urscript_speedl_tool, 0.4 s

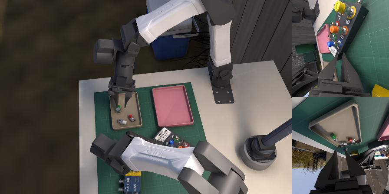R -83 839 544, -13 78 -62, 99 7 -12, 23. L 41 865 406, 36 63 69, -29 77 -56, 15. Camera 1719, 0 83 56, 100 0 0

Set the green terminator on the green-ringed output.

speedl(in_tool([0.049, -0.038, 0.007, -0.33, -0.14, -0.13]), a=5) # right
rq_move(177) # right
speedl(in_tool([0.000, 0.000, 0.000, 0.00, 0.00, 0.00]), a=5) # left
rq_move(205) # left
